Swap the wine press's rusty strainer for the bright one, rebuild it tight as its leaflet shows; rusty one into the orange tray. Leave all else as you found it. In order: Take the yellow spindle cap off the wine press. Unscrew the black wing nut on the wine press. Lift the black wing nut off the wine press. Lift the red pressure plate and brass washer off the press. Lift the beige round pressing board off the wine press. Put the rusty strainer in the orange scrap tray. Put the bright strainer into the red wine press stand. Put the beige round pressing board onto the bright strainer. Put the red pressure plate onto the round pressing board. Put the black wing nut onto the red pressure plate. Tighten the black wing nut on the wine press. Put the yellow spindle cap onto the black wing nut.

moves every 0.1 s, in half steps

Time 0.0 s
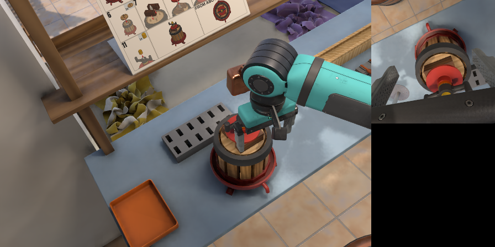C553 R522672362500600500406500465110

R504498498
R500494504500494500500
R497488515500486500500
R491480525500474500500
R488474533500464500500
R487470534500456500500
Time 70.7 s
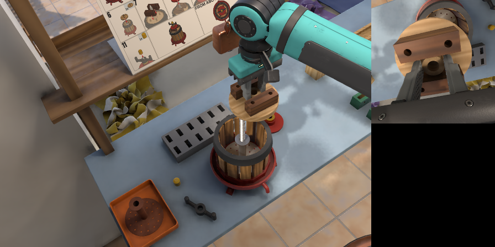C553 R517661387500600500412500452031

R448532483498488501500
R472528490
R491518496
hold
hold
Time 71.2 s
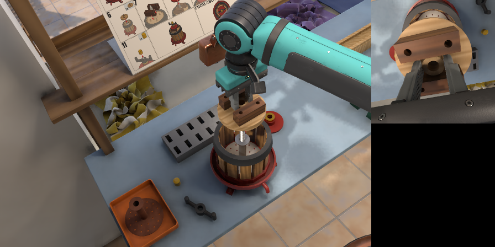C553 R511666386500600500414500448031

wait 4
R504496498
hold
hold
R504504498
R505514497
R505524497
R504530498
R502534499
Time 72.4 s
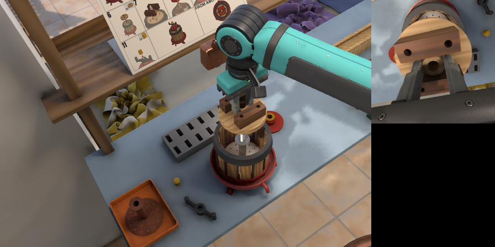C553 R512670385500600500414500449031

R502540499
R504554498
R504570498
R504584498
R504588498
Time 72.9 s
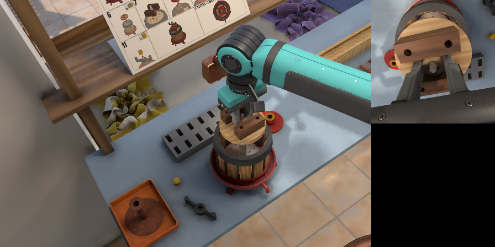C553 R512681385500600500414500449031

R504578498
R504564498
R502542499
R502524499
R502510499
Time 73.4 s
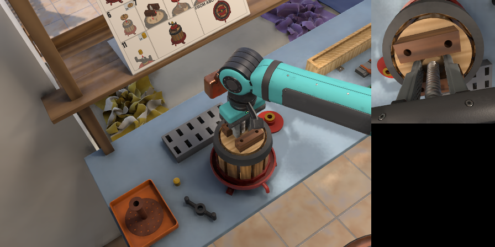C553 R512697385500600500414500449031

R502502499500498500519
hold
hold
hold
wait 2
R504484498
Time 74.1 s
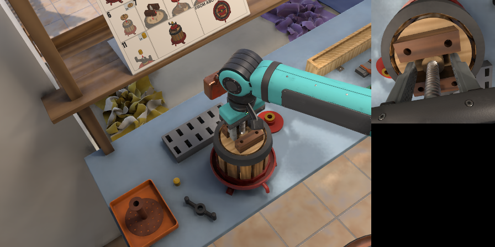C553 R512697385500600500415500448050

R504468498
R504436498
R504408498501502502500
R503382501501504502500
R505372502500510500500
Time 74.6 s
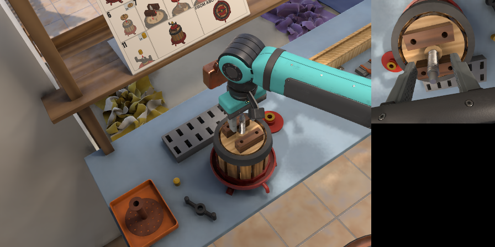C553 R512684385499600500414500449050

R510378510500518500500
R518396522500528500507
R534436543500536500500
R546476561499542498500
R552514572499546498500
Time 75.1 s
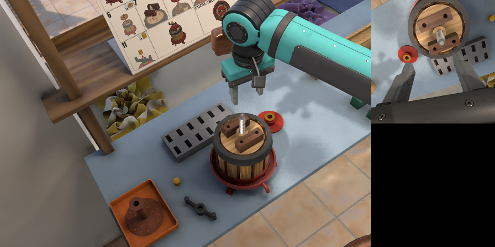C553 R515665390499600500407499464057

R549532571500546500500
R545544564500546500500
R543548559502546499500
R540554554502546499500
R537556548502546499500
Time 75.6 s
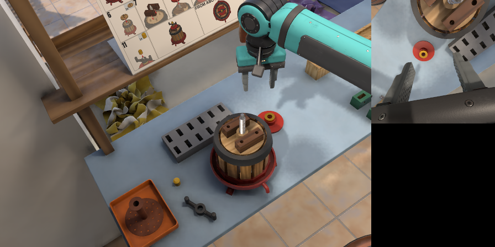C553 R525675406500600500400500501057

R535558545500546500500
R533560541500546500500
R531562540500546500500
R529564537502546499500
R528566535502546499500
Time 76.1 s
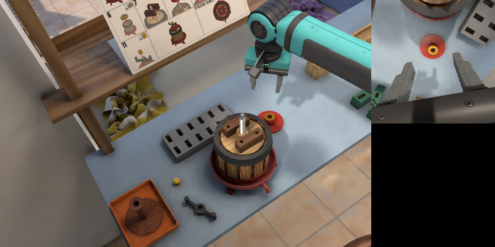C553 R531688415500600499406500535057

R526570532502546499500
R525572530500546500500
R523576531500546500500
R522580529500546500500
R520584525500546500500
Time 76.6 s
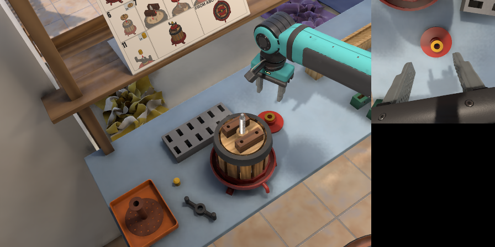C553 R536704422500600499423500564057

R519592524502546499500
R515596519502546499500
R513594516502540499500
R507584510500534500500
R507562505501522502500
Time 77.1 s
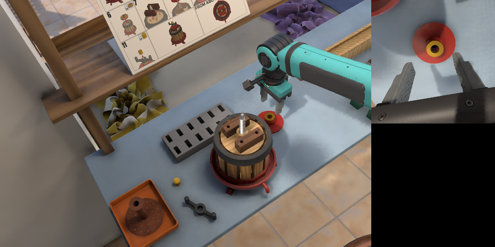C553 R539723426500600500446500584057

R503542501500514500500
hold
R502506499
R502500499
hold
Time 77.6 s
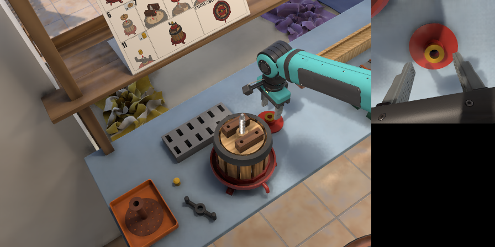C553 R539730427500600500453500588057

hold
R502510499
R502526499
R502550499
R499564498
R501558497
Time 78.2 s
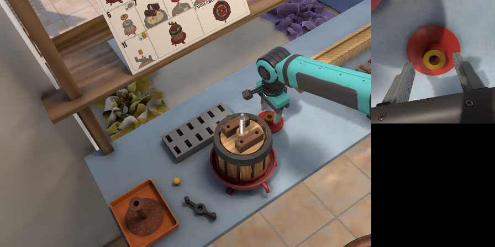C553 R539737427500600500453500588057

R501542497
R504520498
R502508499
hold
R502496499501502502460
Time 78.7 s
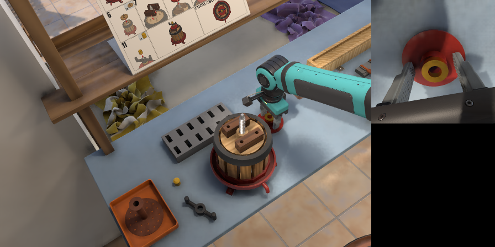C553 R539743427500600500453500588057

R502496499501502502460
R502496499501500502460
R502498499500500500490
R502498499500500500490
R502498499500500500490
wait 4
R502484499
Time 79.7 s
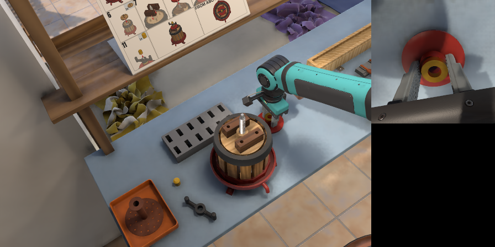C553 R539743427500600500453500588038

R502466499500496500500
R500432496500486500500
R499402494500474500500
R496380488500462500500
R492376486500456500500
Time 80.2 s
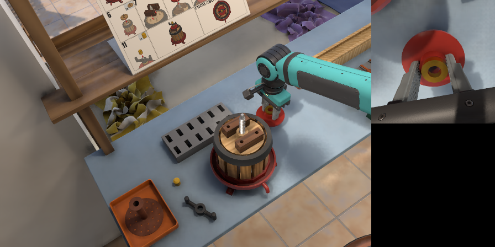C553 R539733426500600500445500584038

R488384482501454502500
R486392478501454502500
R486400474501454502500
R485404472500452500500
R482410471500452500500
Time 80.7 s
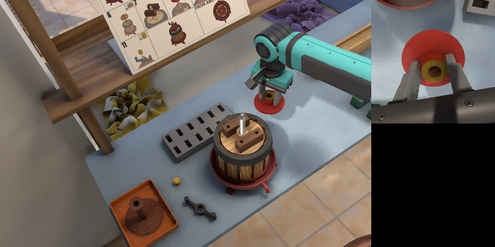C553 R536708421500600500418500557038

R482412471500452500500
R480414467500454500500
R479416466500454500500
R479418464500454500500
R478420462500452500500
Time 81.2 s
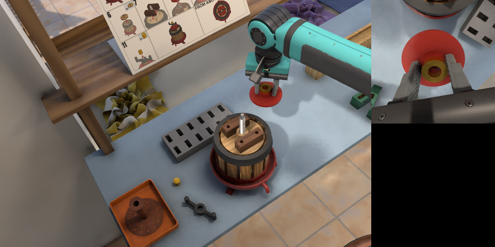C553 R531691415500600500403500525038

R476422459498452501500
R474422455499452503500
R469424451499454503500
R467426447501454502500
R464428440500454500500
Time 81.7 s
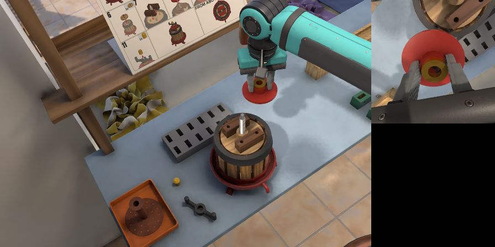C553 R525675405500600500400500490038

R458434434500452500500
R452444423500452500500
R451458420500456500500
R455488429500462500500
R465516444498470501500
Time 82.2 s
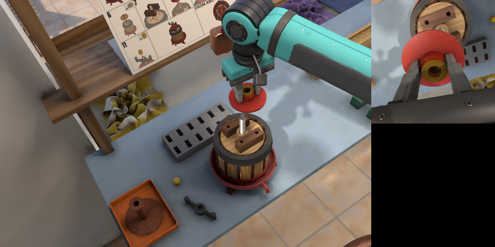C553 R515665390500600501409501458038

R479532466498478501500
R492530484498486501500
R499518494
hold
hold
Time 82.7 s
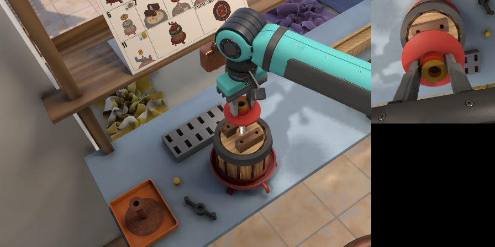C553 R512671386500600500415500448038

hold
R504504498
R504516498
R504528498
R502532499
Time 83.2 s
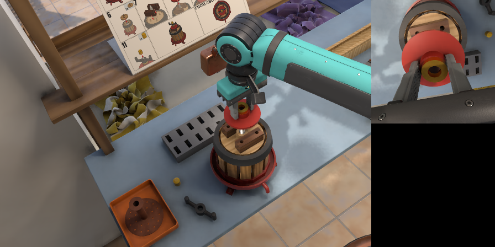C553 R512675386500600500414500448038

R504540498
R504548498
R504558498
R502560499
R502548499
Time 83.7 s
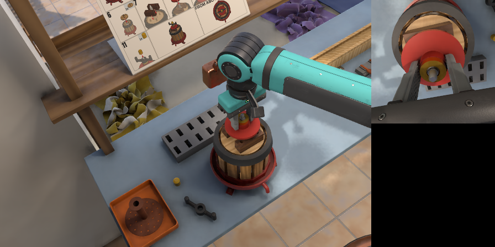C553 R512687386500600500414500448038

R502530499
R504512498
R504504498501500502520
hold
hold
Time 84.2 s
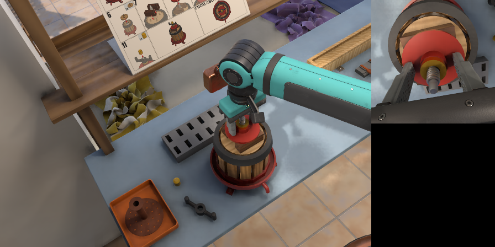C553 R512691385500600500414500448058

hold
hold
R502498499
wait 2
R502484499
R502466499
R504432498
R504406498
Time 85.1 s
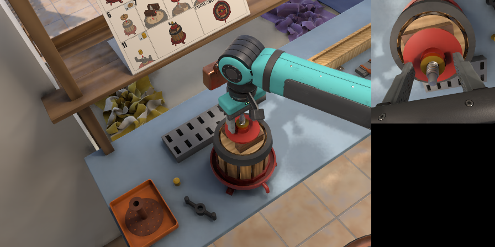C553 R512686386500600500414500448058

R499384494500496500500
R491384487500494500492
R472410469500490500500
R456448451500490500500
R435498433499488498500
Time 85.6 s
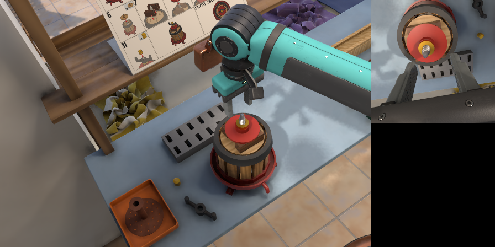C553 R508666382499600500417500444050

R424536421499486498500
R421566420500482500500
R426582421501480502500
R435594428499480503500
R438604435498480501500
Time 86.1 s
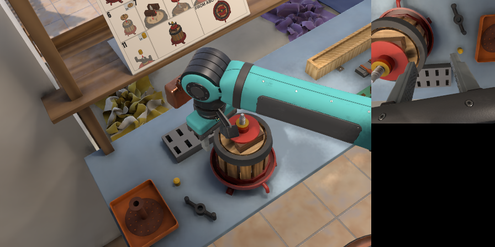C553 R492679365500600501425501434050

R445612443498480501500
R449616448500480500500
R459620452500482500500
R464622458498482501500
R471626466499484503500
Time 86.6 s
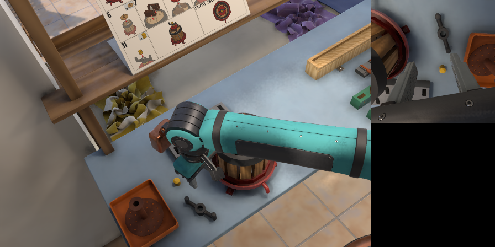C553 R481704354501600500435501424050

R475624475499484503500
R484612479501488502500
R491594487500490500500
R496566493
R501542497
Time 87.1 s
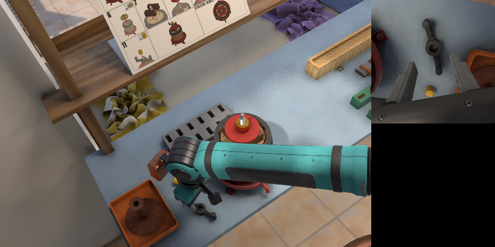C553 R477726351500600500442500419050

R502520499
R504506498
hold
hold
hold
R502512499501498502500
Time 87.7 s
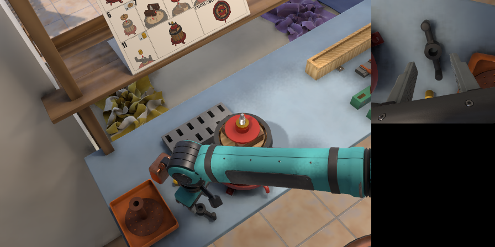C553 R477730350500600500442500419050

R502530499
R502556499
R502572499
R502566499
R504548498
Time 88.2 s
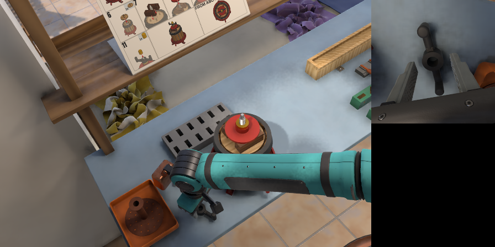C553 R477742350500600500443500418050

R504522498
hold
R502500499
R502498499500500500460
R502498499500500500460
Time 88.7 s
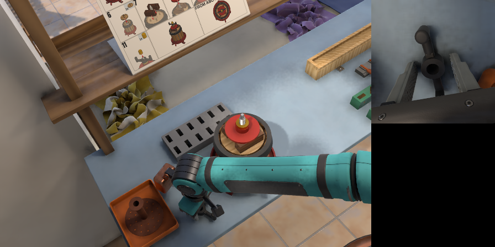C553 R477745350500600500443500418049

R502496499500500500460
R502496499500500500469
hold
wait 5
R502482499
R502466499500498500500
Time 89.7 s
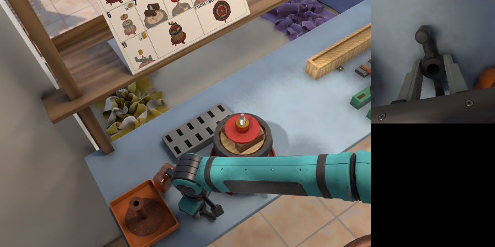C553 R477744350500600500443500418031

R503432501500488500500
R506408503500476500500
R511386508500464500500
R516380512500458500500
R517384516500454500500
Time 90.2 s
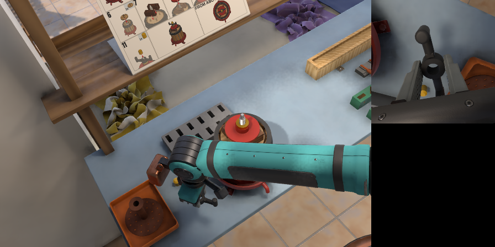C553 R478724352500600500461500408031

R521392518500454500500
R522400520500454500500
R525404521500454500500
R526408523500454500500
R528412523500454500500
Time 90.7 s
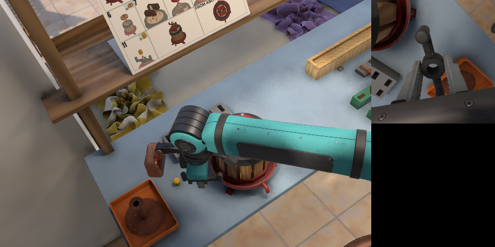C553 R483704357500600500495500400031

R529414525500454500500
R532416526500454500500
R534418530500454500500
R536422533500454500500
R537422535500454500500
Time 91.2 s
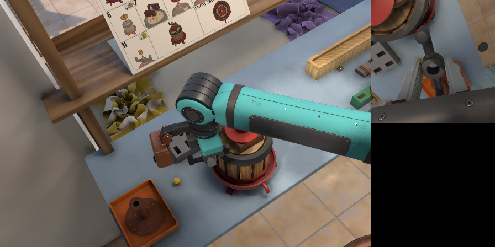C553 R489687363499600500529500404031

R539424536500454500500
R544426540502454499500
R548426543502454499500
R554430551502454499500
R559434555500454500500
